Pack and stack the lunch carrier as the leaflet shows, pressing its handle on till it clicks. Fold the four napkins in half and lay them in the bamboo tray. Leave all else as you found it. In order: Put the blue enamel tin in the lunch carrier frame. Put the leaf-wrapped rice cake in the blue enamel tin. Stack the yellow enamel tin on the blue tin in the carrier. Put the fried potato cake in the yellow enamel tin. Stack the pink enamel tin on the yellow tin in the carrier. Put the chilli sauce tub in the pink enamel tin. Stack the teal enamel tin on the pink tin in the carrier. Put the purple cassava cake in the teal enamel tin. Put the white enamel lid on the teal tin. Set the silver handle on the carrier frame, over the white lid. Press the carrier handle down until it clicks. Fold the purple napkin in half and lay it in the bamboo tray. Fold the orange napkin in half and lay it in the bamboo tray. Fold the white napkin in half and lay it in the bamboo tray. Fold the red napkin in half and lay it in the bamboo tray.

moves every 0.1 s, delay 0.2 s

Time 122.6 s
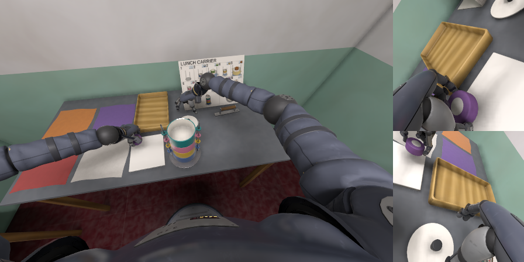C554 R490636383500600500404500526089t515495625i523598626m506600625r490541566l479539559e569575324 L423647343487599502486500401034t515487624i515419625m506456566r490458559l478459554e374566265 E491554

R501514499t500506499i500491500 L519455497e499482503
R500514499i500493500m500492500 L523457496e502485507
R500515500t500499500i500502500m500499500 L525458496e504485510
R500515500t500504500i500499500m500496500r500500499l500501499 L525458496e505483512
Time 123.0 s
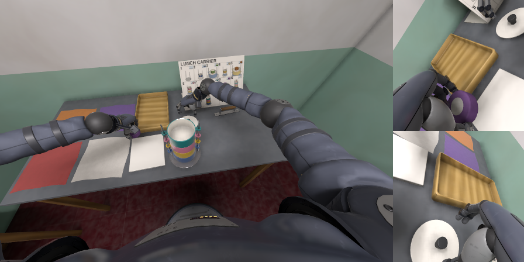C554 R490642382500600500404500527072t515504625i523590626m506592625r490541566l479539559e567579323 L428628342487599502486500401034t515487624i515419625m506456566r490458559l478459554e373558264 E491554

R500513499t500502500m500497500r500499500l500501500 L525458496
R500513499t500509500i500490500m500495500l500500501 L525459495500498500500
R501511500t500503500i500497500m500495500r500500501 L527461492500493500500
R501511500t500503500i500497500m500495500 L529464490499488500500
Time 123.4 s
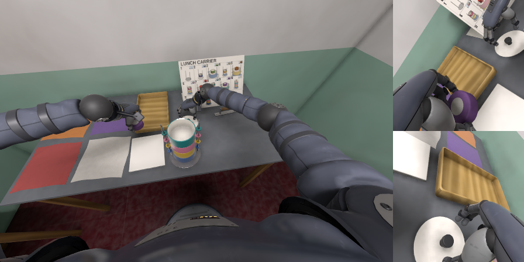C554 R490649382500600500404500526064t515508625i523587626m506587625r490540565l479539559e565582322 L438610340487599502486500401034t515487624i515419625m506456566r490458559l478459554e375551269 E491554

R500511500t500503500i500497500m500495500 L531466489499485500500e525478531
R500511500t500504499i500497499m500498499r500500499l500500499 L533470488500484500500e531476533
R500510500t500501500m500498500r500500499l500500499 L538477490500487500500
R500507500t500504500i500497500m500497500 L544485492499491500500
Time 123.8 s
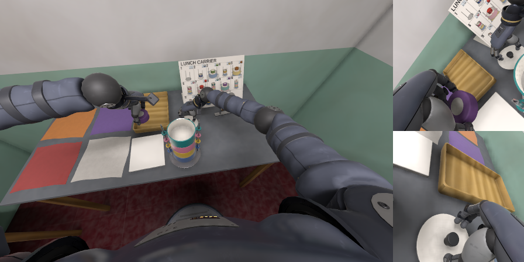C554 R490654382500600500404500526052t515513625i523581626m506580626r490540566l479539560e563585321 L452592335487599500504500400034t515487624i515419625m506456566r490458559l478459554e386540283 E491554

R500504500t500499500i501500500m500499500 L548492495
Rr500500501l500500501 L549498497500499501500
Ri500501500 L548505498e545497527
L544512498500500500500e542501522
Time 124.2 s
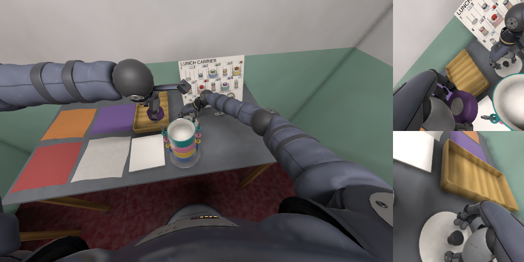C554 R490657382500600500404500526047t515516625i524578625m506578625r490540565l479539559e562586320 L469586333487599498516500401034t515487624i515419625m506456566r490458559l478459554e399537294 E491554

L530525498
L514539499
L504542500
L500538500
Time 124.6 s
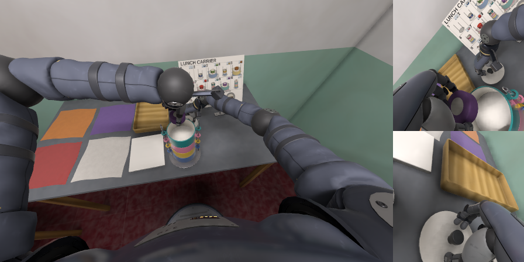C554 R490657382500600500404500526050t515514624i524579625m506579625r490540566l478539560e561586320 L487592332486599498516500401034t515487624i515419625m506456566r490458559l478459554e416538304 E491554

L500529499e502515502
Re500497501 L501522499e501510501
L500516499e501508501
L500512499e500508501
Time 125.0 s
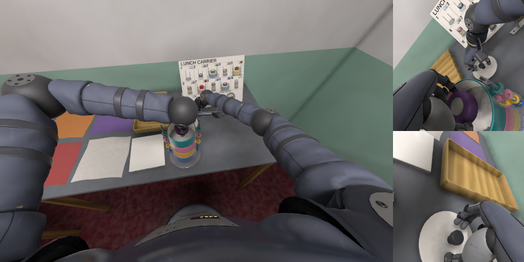C555 R490658382500600500404500527050t515514624i524579625m506579625r490540566l478539560e561586320 L488609332486599497516500401034t515487624i515419625m506456566r490458559l478459554e419549306 E491554

L500508501e501503501
L500509500
L500507500t499494500i501506500
L500507499
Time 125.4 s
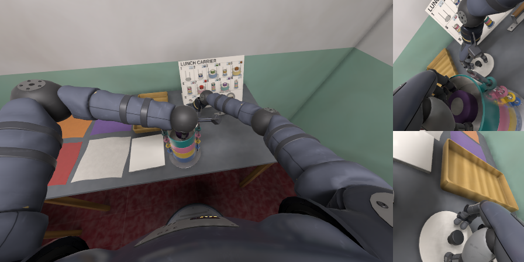C554 R490657382500600500404500527050t515514624i524579625m506579625r490540566l478539560e562585320 L488615332486599498516500401034t515487624i515419625m506456566r490458559l478459554e419551306 E491554

hold
L500501500
hold
hold
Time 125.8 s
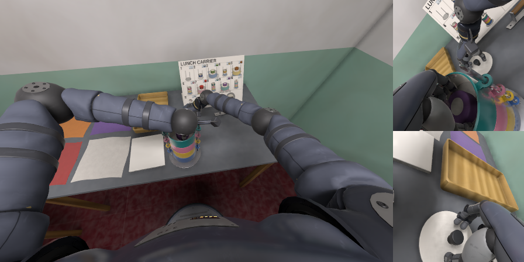C554 R490657382500600500404500527050t515514624i524579625m506579625r490540566l478539560e562585320 L488617332486599498516500401035t514487625i515419625m506456566r490458559l478459554e419552306 E491554

Lt500496500i500505500
Lt500499500i500502500
Lt500501500i500499500
Lt500502500i500498500
Lt500503500i500496500
Lt500504500i500495500
Lt500504500m500501504r500500502l500500502
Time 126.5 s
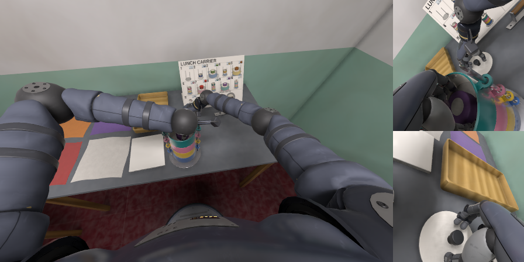C554 R490657382500600500404500527050t515514624i524579625m506579625r490540566l478539560e562585320 L488618332486599498516500401037t514489625i515418625m506456566r490458559l478459554e419552306 E491554

Lt501503500m500500505r500500503l500500503
Lm500500506r500500503l500500502
Lm500500504r500500502l500500502
Lm500500503r500500502
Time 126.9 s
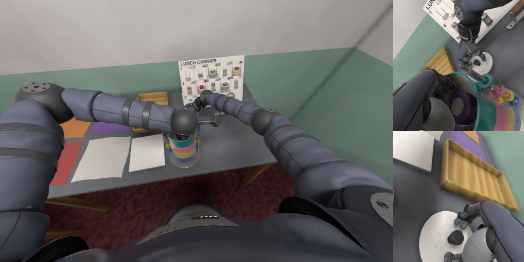C554 R490657382500600500404500527050t515514624i524579625m506579625r490540566l478539560e562585320 L488617332486599498516500401043t514493625i515413625m506456569r490459561l478459555e419552306 E491554

Lr500500502
Lm500500501l501500501
Lr500500501
L500496500r500501501
L500491500l500501501
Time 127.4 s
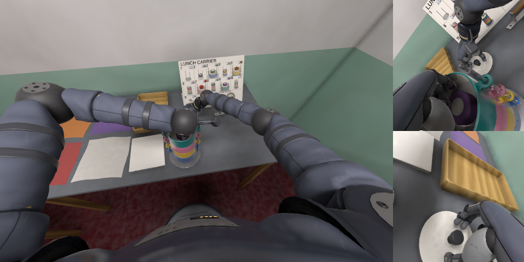C554 R490657382500600500404500527050t515514624i524579625m506579625r490540566l478539560e562585320 L488617332486599498516500401044t515494625i515413625m506456574r490459564l478459558e419552306 E491554

L500484500r500501501
L500478499
L500474499
L500471500l501501501
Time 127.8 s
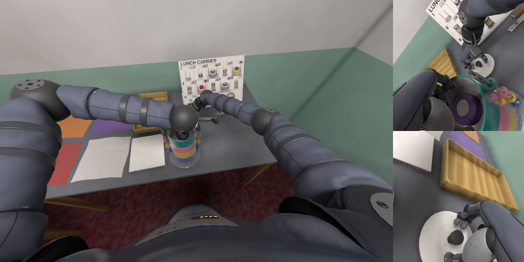C554 R490657382500600500404500527050t515514624i524579625m506579625r490540566l478539560e562585320 L488612332487599498516500401044t515494625i515413625m506456574r490460566l478460559e419550306 E491554

L499466500e499479498
L497462500500501500500e496477496
L489466501500506499500e482482490
L479474502499512498500e466488482
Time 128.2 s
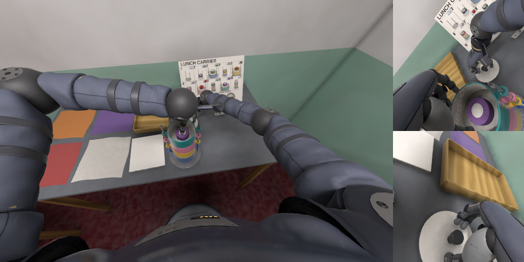C554 R490658382500600500404500527050t515514624i524579625m506579625r490540566l478539560e561586320 L488597332487599498515500401044t515494625i515413625m506456574r490460566l479461560e417541305 E491554

L471485504499515498500e458496477
L468496504499517498500e455504473
L468500504499518497500e455508469
L469500504499518497500
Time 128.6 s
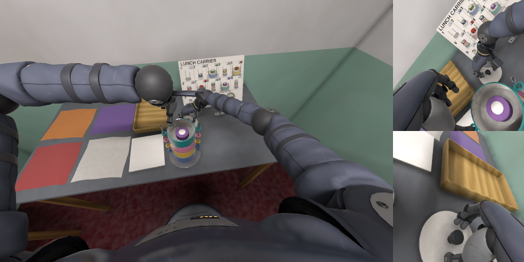C554 R490657382500600500404500526050t515514624i524579625m506579625r490540566l478539560e562585320 L478589333488599499498499400044t515494625i515413625m506456574r490460566l479461560e405538299 E491554

L469500504499518497500
L469500504499518497500
L468500504500518497500
L468500504500518498500
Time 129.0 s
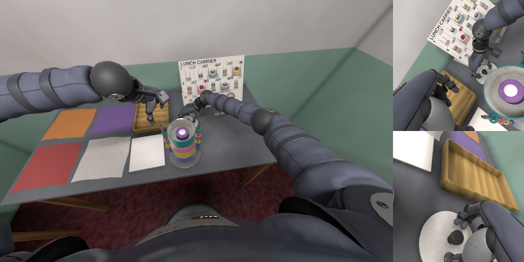C554 R490657382500600500404500527050t515514624i524579625m506579625r490540566l478539560e562585320 L463590335493600500467498406044t515494625i515413625m506456574r490460566l479461560e383543281 E491554

L469500504499518498500
L470501504499518498500
L470501504499517498500
L472500504499516498500
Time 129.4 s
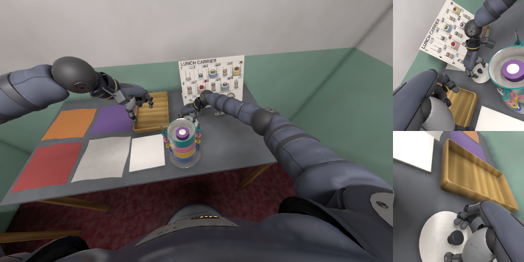C554 R490657382500600500404500527050t515514624i524579625m506579625r490540566l478539560e562585320 L452590337496600501446499416044t515494625i515413625m506456574r490460566l479461560e376546270 E491554

L478499503500513498500
L483500502500510498500e497500492
L488500501499507499500
L493500501500504500500
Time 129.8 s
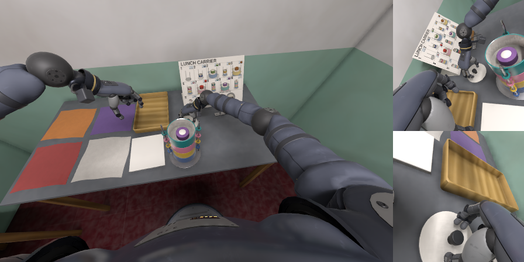C554 R490657382500600500404500527050t515514624i524579625m506579625r490540566l478539560e562585320 L441590338500600501429500429044t515494625i515413625m506456574r490460566l479461560e372549262 E491554

L497500500500502500500
L499500500
hold
hold
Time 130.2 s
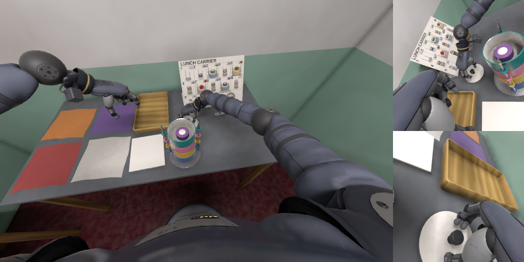C554 R490657382500600500404500526050t515514624i524579625m506579625r490540566l478539560e562585320 L438590338501600500425501434044t515494625i515413625m506456574r490460566l479461560e371548261 E491554

Rt500504500i500496500m500496500
Rt500512500i500488500m500488500
Rt500512500i500488500
Rt500511500i500488500m500488500
Rt500510500i500489500m500489500
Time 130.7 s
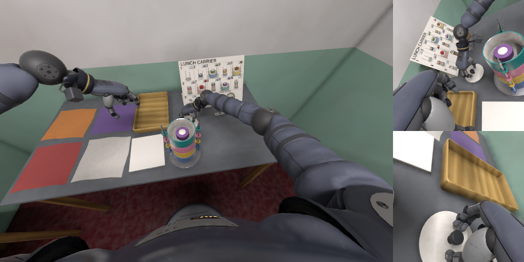C554 R490657382500600500404500527036t515521624i524572625m506571625r490540566l478539560e562585320 L438590338501600500425500434044t515494625i515413625m506456574r490460566l479461560e371548261 E491554

Rt500509500i500495500m500495500
Rt500500499i500499499m500499499
Rt500506498i499498499m500498498r500500499l501500499
Rt501511496i499494498m500494497r500500497l501500497
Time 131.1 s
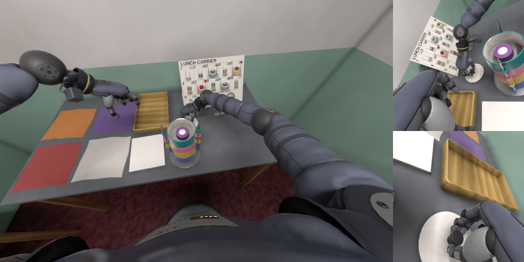C554 R490657382500600500404500527020t515528625i524563626m506563626r490540566l478539560e562585320 L438590338501600500425500434044t515494625i515413625m506456574r490460566l479461560e371548261 E491554

Rt501514496i499493498m500493497
Rr500500497l501500497
Rt501514496i499493498m500492497r500500497l501500497
Rr500500497
Rr500500497l500500498
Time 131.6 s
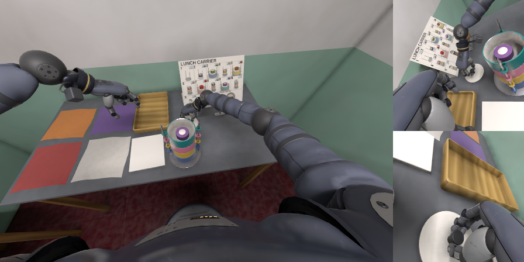C554 R490657382500600500404500527019t515529624i524563625m506563625r490540563l479539557e562585320 L438590338501600500425500434044t515494625i515413625m506456574r490460566l479461560e371548261 E491554

Rr500500497l500500498
hold
Rr500501498l500501498
hold
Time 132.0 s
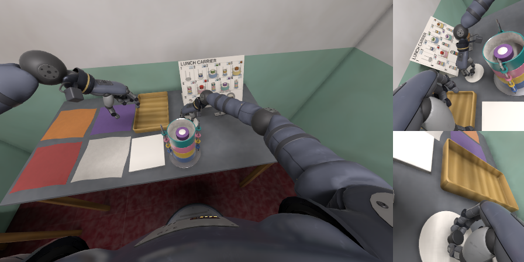C554 R490657382500600500404500527019t515529624i524562625m507563625r491540560l479539554e562585320 L438590338501600500425500434044t515494625i515413625m506456574r490460566l479461560e371548261 E491554

hold
R500496500m499493498r499501499l500501499
R500492500
R500488500
R500485499r500501499l500501499
